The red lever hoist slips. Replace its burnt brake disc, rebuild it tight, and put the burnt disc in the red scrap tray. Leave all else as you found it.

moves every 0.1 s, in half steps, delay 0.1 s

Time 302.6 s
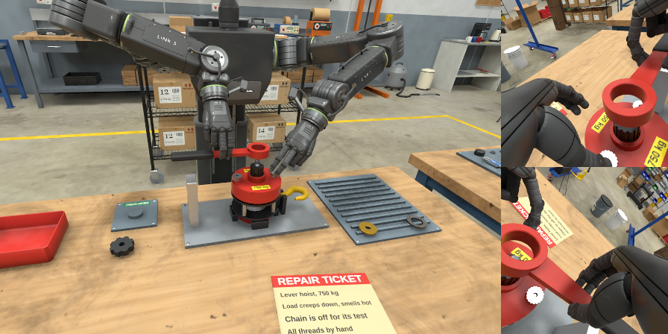C529 R489576403499600500525500403017t512525605i520554605m505554605r492535548l482534544e412507423 L522582405455588513527500596064t513499605i520422606m505422605r492466555l482467550e598519473

hold
hold
hold
L497498503
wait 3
R500514503 L483500508
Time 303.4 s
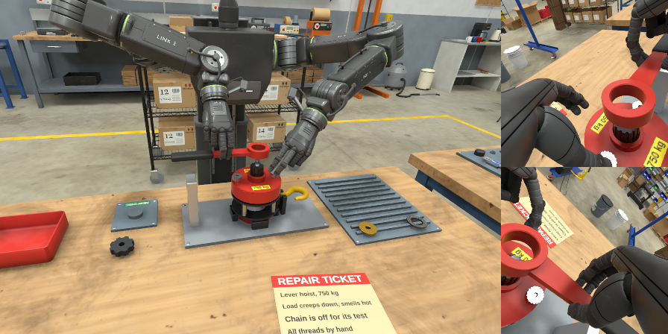C529 R489576403499600500525500403017t512525605i520554605m505554605r492535548l482534544e412507423 L522582405455588513527500596064t513499605i520422606m505422605r492466555l482467550e598518473

R498530504500502500500 L467500514
R497538503 L453500516
R497532503 L450498516
R497520503 L450498516
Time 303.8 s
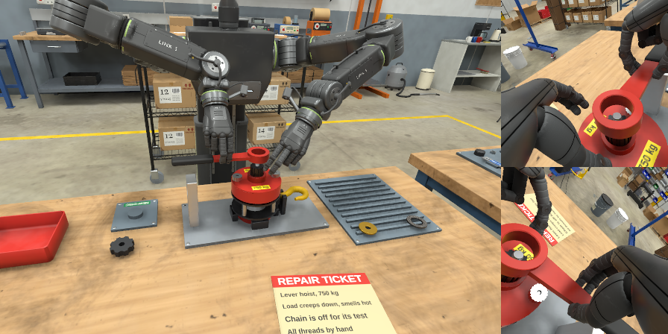C529 R489581403499600500524501403017t512525605i520554605m505554605r492535548l482534544e413510422 L517582406455588513527500596064t513499605i520422606m505422605r492466555l482467550e595516470

L454498515
L468498513
hold
L493498504
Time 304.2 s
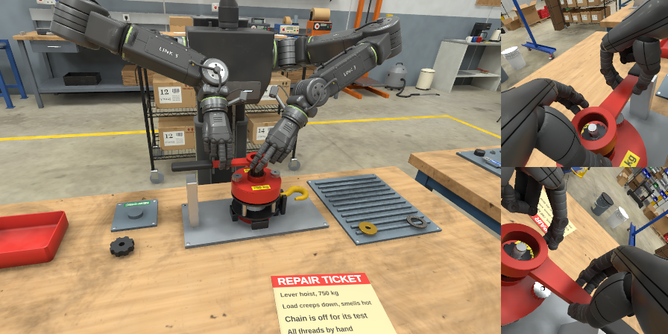C529 R489583403499600500524500403017t512525605i520554605m505554605r492535548l482534544e413511421 L510582408455588513527500596064t513499605i520422606m505422605r492466555l482467550e593516467

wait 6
R499498501
hold
hold
L501500504t500496500i500504500m500505500
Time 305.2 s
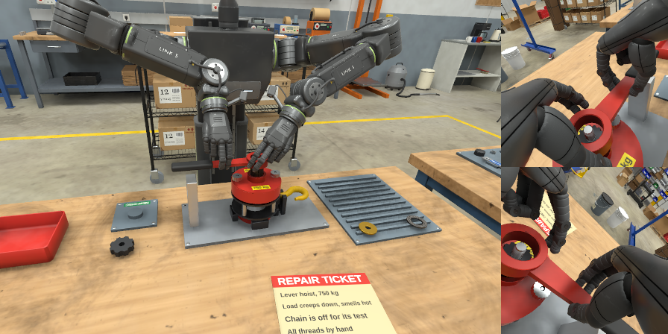C529 R489583403499600500524501403017t512525605i520554605m505554605r492535548l482534544e413511422 L510582408455588513527500596064t513499605i520422606m505422605r492466555l482467550e592516467

hold
Lt500496500i500504500m501505500
Lt500496500i500504500m501505500
Lt500496500i500504500m500505500
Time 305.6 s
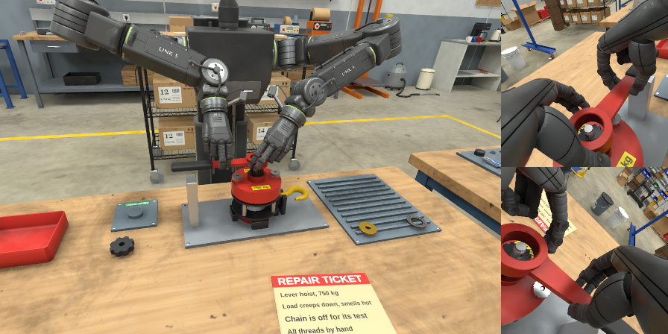C529 R489583403499600500524501403017t512525604i520554605m505554605r492535548l482534544e413511422 L510582409455588513527500596053t513494605i520428606m506429605r492466555l482467550e593516467

Lt500496500i500504500m500505500
Lt500496500i500504500m500501500
Lt500501500i499500500
Lt500492500i499503500m500504499r499500499l500500499
Lt500484498i499507499m500509498r500500498l500500498
Lt501478497i500511499m499511498r500500497l501500498
Ll501500498
Lt502478497i499512499m500513498r500500498l501499498
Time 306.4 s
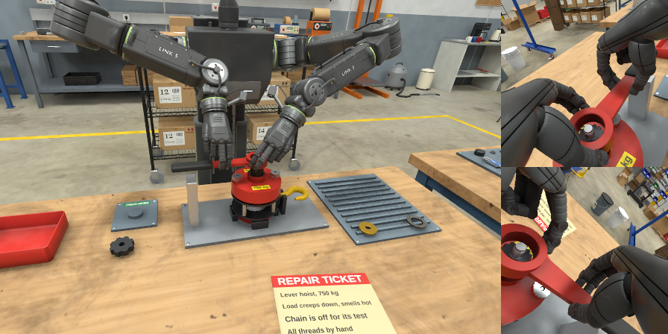C529 R489583403499600500524501403017t512525604i520554605m505554605r492535548l482534544e413511422 L510582409455588513527500596048t513491605i520431605m505431605r492466553l483467548e593516467

R501498499497502500500 L500500500r500500498
R501500499 L500502500r500500498l500500498
R501504499 L500506500e497500497
R501508501500500500500 L500510503t501477496r500500498l500500498e497502497
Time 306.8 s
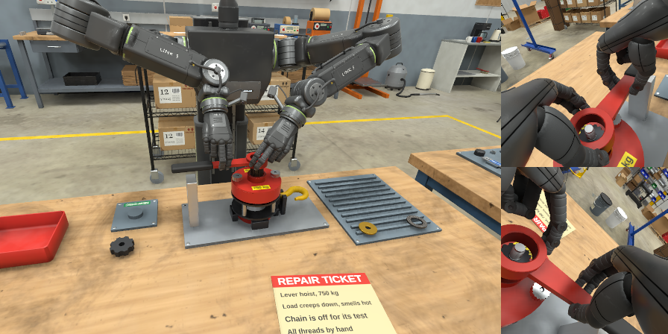C529 R489583403499600499524500403017t512525604i520554605m505554605r492535548l482534544e413511421 L510583408455588513527500596048t513492605i520431605m506432605r492466551l482467546e593517467

R500512503 L500514503e499508496
R500514503 L500516503e500514494
R500518503 L500522503r500499498l500499498e499514493
R500520503 L498522504e499516493
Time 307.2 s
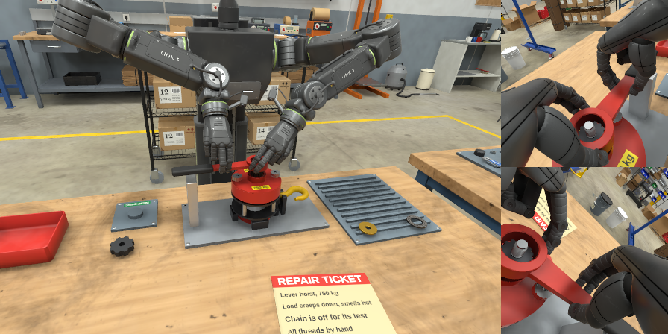C529 R489586403499600500524500403017t512525604i520554605m505554605r492535548l482534544e414513421 L511586408455588513527500596048t513492605i520431605m506431606r492466548l482466544e593518466

R499520501 L498520504e500516494
R499514501 L498516504e497510494
R500508503 L498512504m499512497r499499499
R500504503
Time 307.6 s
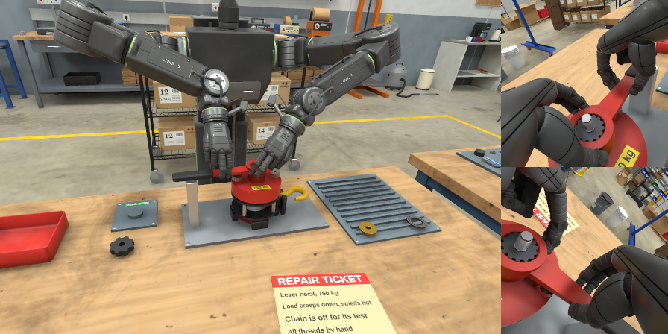C529 R489589403499600500524500403017t512525604i520554605m505554605r492535548l482534544e414515420 L511589408455588513527500596048t513491605i520431605m505431606r492465547l482465543e592520466

L498502504
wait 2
Rt502511497i499494498m500495498 Lt501489499i500506500m500506499
Rt501500500i500499500m500499500 L500498503t500501500i500501500m500501500
R499496501t500499500i500501500m500501500 L500496503i500499500m500499500
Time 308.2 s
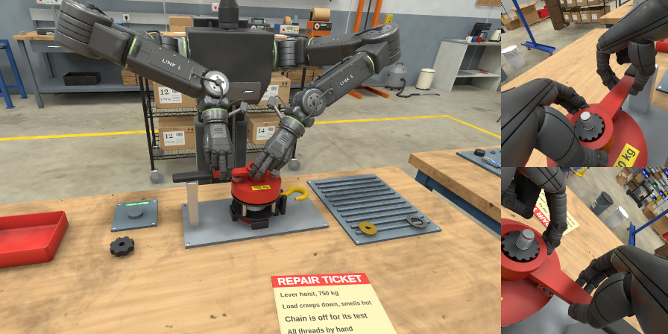C529 R489589403499600500524500403018t512524605i520554605m505554605r492535548l482534544e414515420 L511589408455588513527500596049t513492604i520430606m505430605r491465547l482465543e592520466

R494492500t500499500i500502500m500502500 L500492503t500501500i500498500m500499500
R475482490500496500500t500499500i500502500m500503500e468488513 L498474504t500501500i500498500m500498500
R450472478500492500500t500498500i500503500m500503500e438484527 L501454501t500502500i500497500m500497500
R422466462500486500500t500492500i500508500m500508500r500500502l500499502e406490542 L517442498497496497500t500505500i500495500m500494500r500500502l500500502
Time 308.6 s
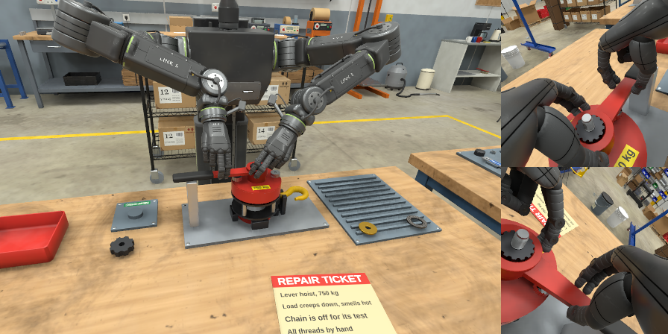C529 R486587401499600500525500403024t512521605i520557606m505557605r492535548l482534544e410513422 L511586408455588513527500596054t512494605i520428606m505428606r491465547l482465543e592518466

R403466453500484500500t500487499i500513500m500513500r500499503l501498502e387500554 L538446495496490493500t500504500i500497500m500496500r500501503l500501503
R391476445500482500500t500482499i500516500m500516500l500499504e377528561 L568476489496484487500t500502500r500501506l500502505
R385486442499482499500t500488500r500500505e381544565 L593512486497480481500e529508535
R396500448500482500500r500500504l500500502 L610542481497478479500l500500503e534532531
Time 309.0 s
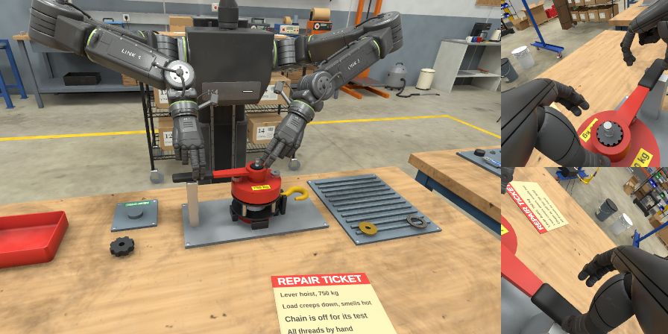C529 R470582393499600500535500406056t512505604i520573606m505573605r492534551l482533547e391516431 L520580406459591508520501598061t512497605i520425606m505424606r491466552l482467547e596514472

R410512455500486500500l500500501e426548549 L620558480497476476500r500500502l501500501e534540531
R421536461500486500500r500500502l500500501e446552539 L623560477497474476500r500500502l501500501e534550528
R424562461500488500500l500500501 L626562478498472474500e530550527
R420582459500488500500l501500501 L626560478498472474500l500500501
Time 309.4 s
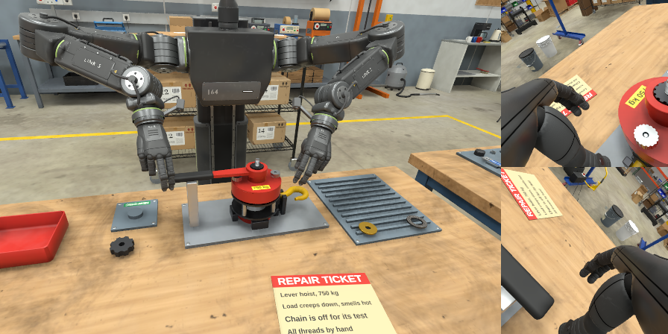C529 R455587385500600500543500410059t512503605i520575606m505575605r492534555l482533549e379524439 L540590402471596502506500600060t512497605i520425606m505424606r492466555l482467549e602521477

R416592458500488500500l501500502e471554524 L626562478500472473500r500500501l500500501
R411596456499486501500 L624562476501474475500
R413594458499486501500l500500501 L624562476503474473500e510540508
R424582464497488500500e491536508 L623560477503474473500e504538499
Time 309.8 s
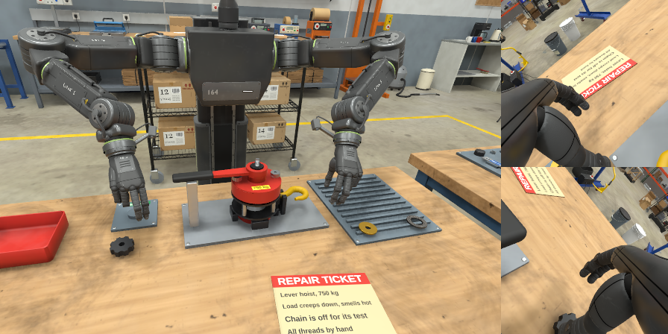C529 R439605377500600501551501414059t512503605i520575606m505575605r492534555l482533550e375532442 L564602397487599499489500599060t512497605i520425606m505424606r492466555l482467550e604527480

R440564473499492499500e496530501 L621558479503474476500
R464538484 L604552481502476479500
R483518494500498500500 L584542486502482482500
L553526490502488487500
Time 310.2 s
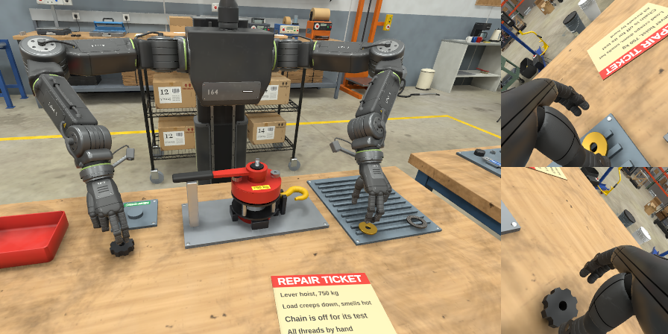C529 R434612374500600500553500415059t512503605i520575606m505575605r492534555l482533550e375536443 L580610394497600500477499597060t512497605i520425606m505424606r492466555l482467550e604532479

R499500501
hold
hold
hold
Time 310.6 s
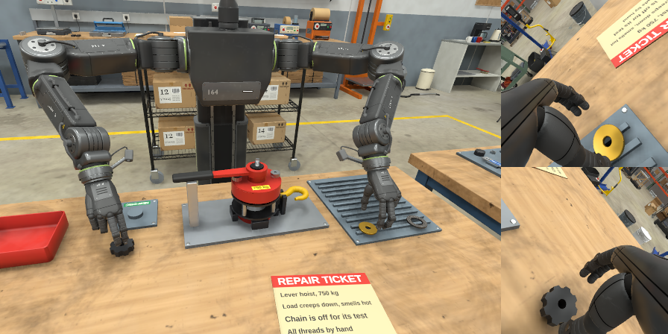C529 R433612373500600500553500415059t512503605i520575606m505575605r492534555l482533550e375536443 L583611394500600500475500597060t512497605i520425606m505424606r492466555l482467550e604533479

hold
hold
L500498503
R503498503
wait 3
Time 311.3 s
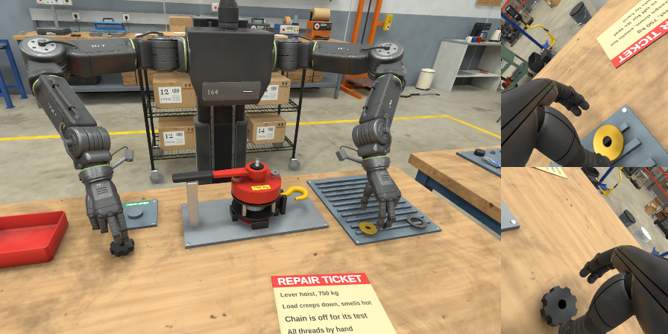C529 R434612373500600500553500415059t512503605i520575606m505575605r492534555l482533550e375536443 L583611394500600500475500597060t512497605i520425606m505424606r492466555l482467550e604533479

R503520503 L501518501
R503540503 L503536500
R503554503 L503550500499500501500
R501552501 L501548501
R500542503 L500538503
